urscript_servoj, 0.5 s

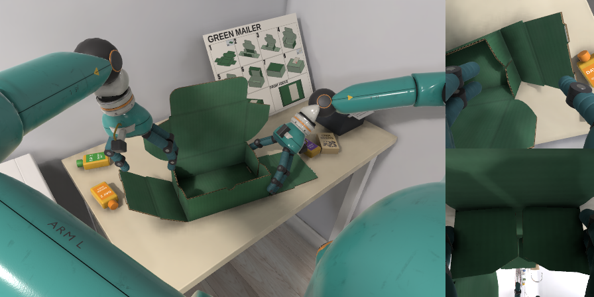R joints 67 83 -55 111 -61 39 35, 489 -170 31, 16 72 -67, -98 21 0, 126, tips 0 -78 144, 12 71 147, -12 76 146. L joints 132 59 -98 88 -59 75 101, 546 103 163, -6 -20 -98, 63 75 -19, 84, tips 0 51 145, 12 -50 146, -12 -50 146. Torso joints 386. Base. Camera 62 297 617, 60 -49 -64, -62 -78 2
servoj([1.1731, 1.4526, -0.9649, 1.9374, -1.0588, 0.6858, 0.6150]) # right
rq_move(0) # right
set_thumb([0.000, -0.078, 0.144]) # right
set_index([0.012, 0.071, 0.147]) # right
set_middle([-0.012, 0.076, 0.146]) # right
servoj([2.2980, 1.0342, -1.7046, 1.5361, -1.0226, 1.3017, 1.7653]) # left
rq_move(85) # left
set_thumb([0.000, 0.051, 0.145]) # left
set_index([0.012, -0.050, 0.146]) # left
set_middle([-0.012, -0.050, 0.146]) # left
set_torso([0.386])
set_base([0.000, 0.000, 0.0000])

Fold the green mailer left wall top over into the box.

servoj([1.1735, 1.4501, -0.9656, 1.9340, -1.0569, 0.6889, 0.6147]) # right
rq_move(15) # right
set_thumb([0.000, -0.073, 0.146]) # right
set_index([0.012, 0.071, 0.148]) # right
set_middle([-0.012, 0.069, 0.148]) # right
servoj([2.2468, 1.0711, -1.7034, 1.4992, -0.9722, 1.2784, 1.8077]) # left
rq_move(115) # left
set_thumb([0.000, 0.045, 0.145]) # left
set_index([0.012, -0.040, 0.141]) # left
set_middle([-0.012, -0.041, 0.141]) # left
